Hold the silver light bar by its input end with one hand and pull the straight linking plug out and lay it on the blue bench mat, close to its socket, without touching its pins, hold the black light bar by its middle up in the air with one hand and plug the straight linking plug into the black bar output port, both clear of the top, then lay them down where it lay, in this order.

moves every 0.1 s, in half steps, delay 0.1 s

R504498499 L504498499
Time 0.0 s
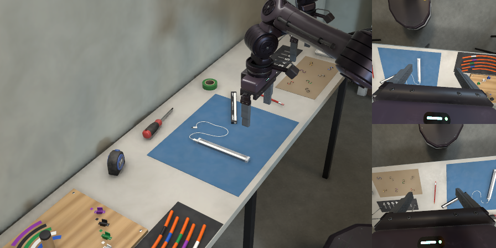C537 R591700609500600500443500418110e662623629 L540686504500600500443500418110e583611442

L502498500
L501498496
R502500502 L498498490502502502500
L495500485504502501500
L492500477504502501500
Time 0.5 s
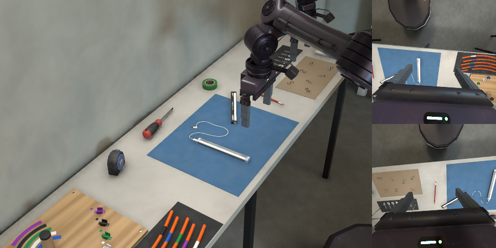C537 R591700610500600500443500418110e661623629 L540686503500600501443500418110e583612441

L489500472506504501500e507506484
L486502468508504501500e511506480
L487506464508506501500e510514476
L487510462508508501500e509522472
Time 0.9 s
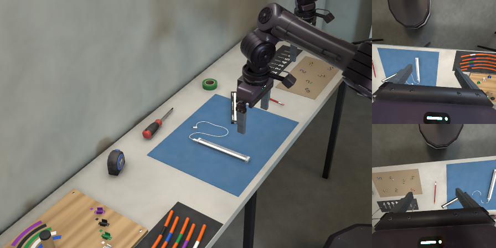C537 R591700610501600500443500418110e661623629 L537687497500600506441504420110e586614436

L489516459510508500500e510526468
L490520459512510500500e512530463
L491526463514514501500e510536464
L494534467514518501500e508544464
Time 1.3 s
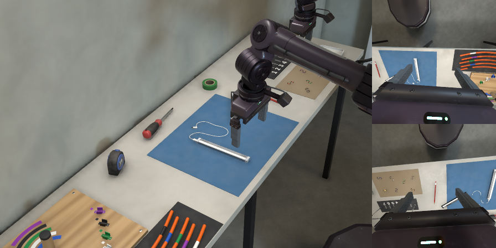C537 R590700610500600500443500418110e661623629 L534691488501599514435511425110e589621427

L499542472516520501500e504548469
L503548481518522501500e503554471
L505552493518526501500e496558476
L509558504519530503500e491562483
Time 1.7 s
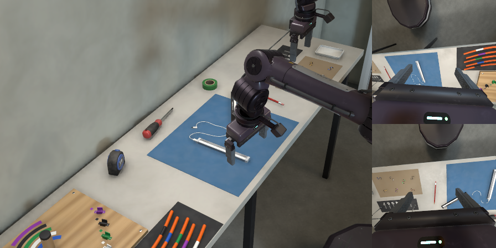C537 R591700610501600500443500418110e662623629 L532700482503596527424520438110e591632419

L513564518519534503500e486568488
L518564531519538505500e481572495
L521560547521544506500e474574503
L526554564524548508500e466574514
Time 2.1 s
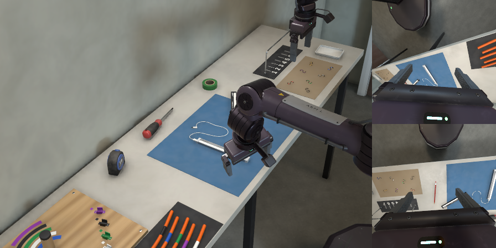C537 R591700610501600500443500418110e662624629 L534714485511591540411526464110e589646416

L529548578524552510500
L532542586525556512500
L535536589523558514500e455554541
L537528591521560516500e452538549
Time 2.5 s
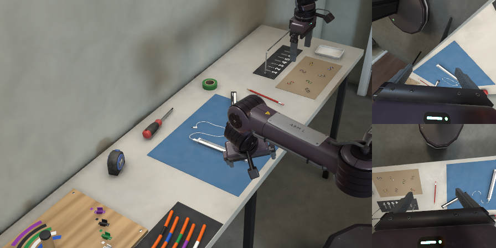C537 R591700610501600500443500418110e662623629 L540726502523584549403523507110e581661420

L537520591520562521500e451528556
L538520587518564521500e449520564
L537514581516564523500e453508566
L533510571515564526500e455496567
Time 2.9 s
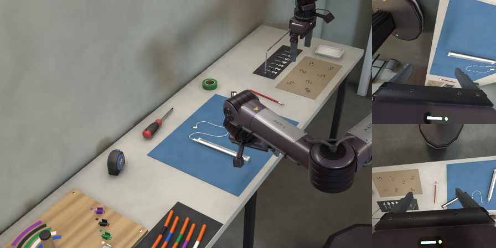C537 R591700610501600500443500418110e662623629 L547732522536580548416505555110e570668432

L530508562511562526500e456486571
L523506551509560527500e464476568
L516504542507560529500e466466567
L508502533503558530500e469462567
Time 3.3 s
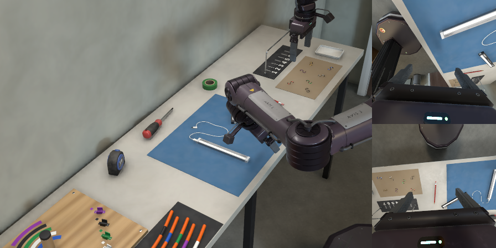C537 R591700610501600500443500418110e662623629 L553734536540584536453485587110e561664446

L500500522499554529500e477458565
L492498514499550527500e484454558
L485494509497548527500e490448555
L480492502494544525500e495450550
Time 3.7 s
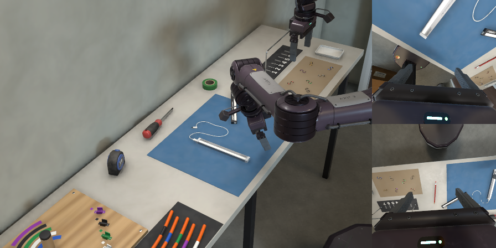C537 R591700610501600500443500418110e662623629 L553735542534592521498478598110e557655459

L475490496494538523500e498456547
L473488495494534521500e501456540
L472486493491532520500e503460538
L472484491491528518500e506462533
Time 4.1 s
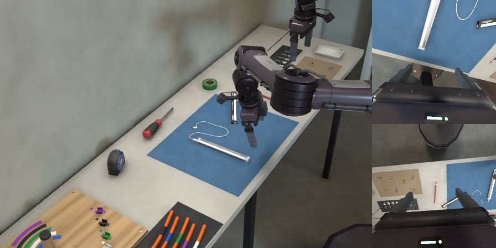C537 R591700610500600500443500418110e662623629 L547733542521597508532485594110e556644468

L474484491493522516500e507464527
L478484490494518513500e506472523
L482486491494516511500e506478519
L487490494496512509500e505484517
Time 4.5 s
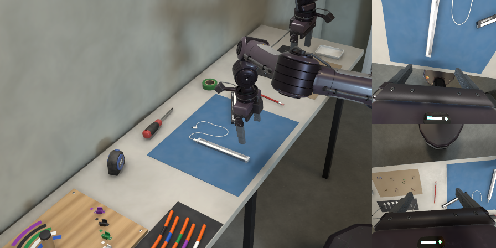C537 R591700610501600500443500418110e662623629 L540730540510600500550495587110e558636473

L491492496497506505500
L498496498498502502500
hold
L502498500
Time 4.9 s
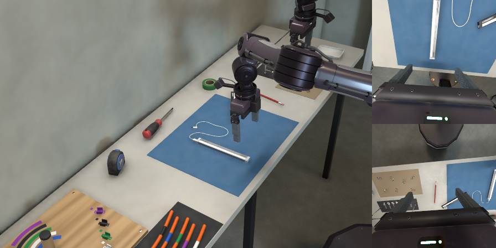C537 R591700610501600500443500418110e662623629 L538728539505600497555500584110e559634475

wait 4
L504498497
hold
L504496499
hold
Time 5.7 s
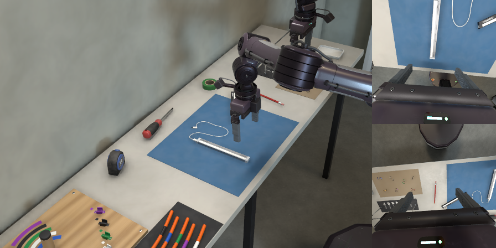C537 R591700610501600500443500418110e662623629 L538728539505600497555500584110e559634475

hold
R497502494498488502460e495492493 L502504500500500500460
R488506490497472505460 L502510498500500500460
R479512484493450507460 L502518498500500502460
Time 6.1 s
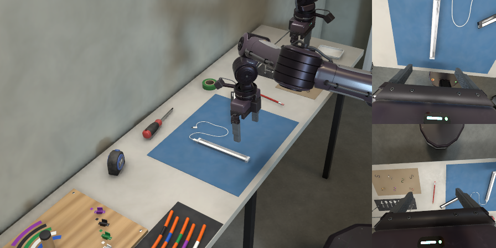C537 R590701609499600499449499414110e662623628 L538729539505600497555500584110e559634475

R469518477492430510500 L502524498502500502460
R463520474492420512460e478506492 L502528498502500502460
R460520473493416516460e480502489 L500530498500500502472
R462518472495416517460 L502528498500500502500
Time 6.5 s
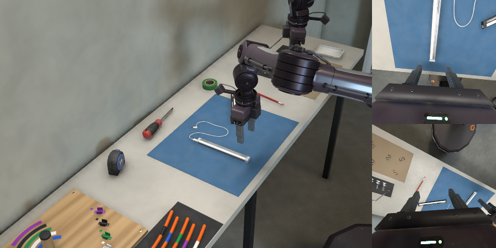C537 R582705604495599491501491400067e659624627 L538735539504600498555500584055e558636474

R463520474495416519468 L502528498
R463520474496416523500 L502528498502502502500
R463520474498416525500e480506489 L502530498503502504500
R463520474501418526500e479502486 L502528498e494530499
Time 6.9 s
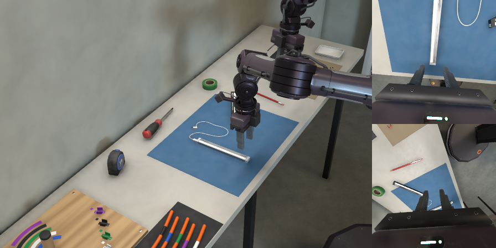C537 R573710598488598482563493423028e655625626 L537742538503600498556500583048e557639475

R462518472501418528500 L502528498e492534501
R462518472501418528500 L500528498500500502500e495522505
R463520474503418530500 L500528500503500504500e498514509
R461520477504420534500 L502528498
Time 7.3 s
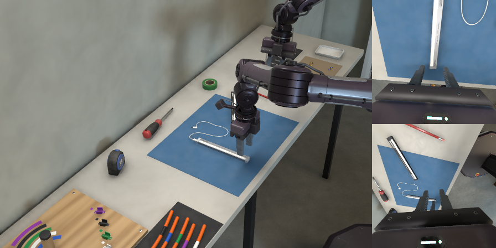C537 R564714592482595473596511476028e651625623 L537748538501600499556500583048e556645474

R463518474506422535500 L502524498
R465518474506426535500 L502518498500500502500
R467516477506432535500 L502512500
R476512482505448528500
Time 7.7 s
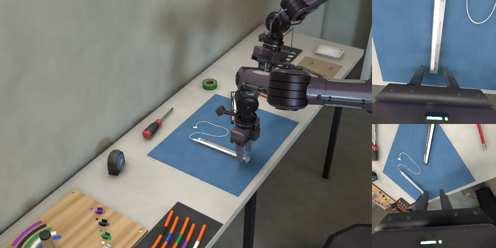C537 R555719586477591465587536534028e646628620 L537754537500600500556500583048e555647475

R486506490505468517500
R495502495502486510500
hold
hold
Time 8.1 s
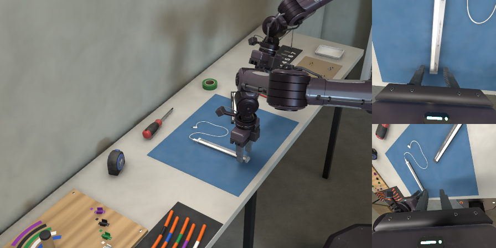C537 R552721584474589461573544552028e644629619 L537754537500600500556500583048e555648475

hold
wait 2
R506498501
hold
hold
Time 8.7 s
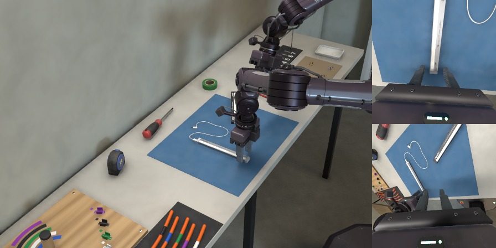C537 R552721584474588461573544552028e644629619 L537754537500600500556500583048e555648475

R504498499
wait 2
L502500500
hold
L504502499
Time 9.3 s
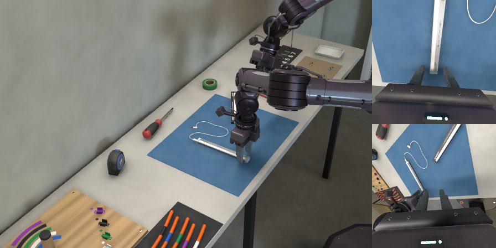C537 R552720584474588461573544552028e644629619 L537754537500600500556500583048e555648475

L504506499
L502508500
L502508500
L502508500
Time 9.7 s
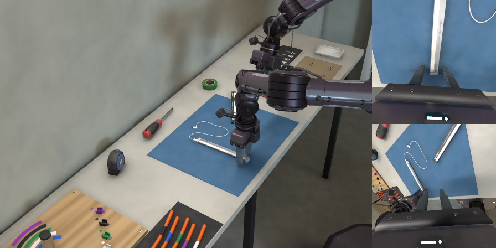C537 R552720584474588461573544552028e644629619 L537756537500600500556500583048e555648475

L502508502
L502506502
L502506500
L502510500
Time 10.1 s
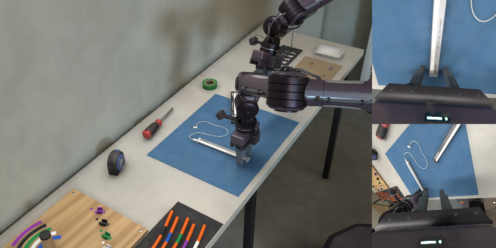C537 R552720584474588461573544552028e644629619 L537758537500600500556500583048e555650476

L502498500
hold
hold
hold
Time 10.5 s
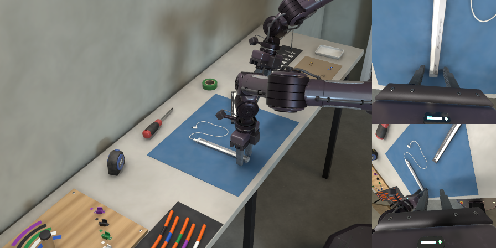C537 R552721584474588461573544552028e644630619 L537758538500600500556500583048e555650476

hold
hold
L502498498500498502460
L502496498500498502460
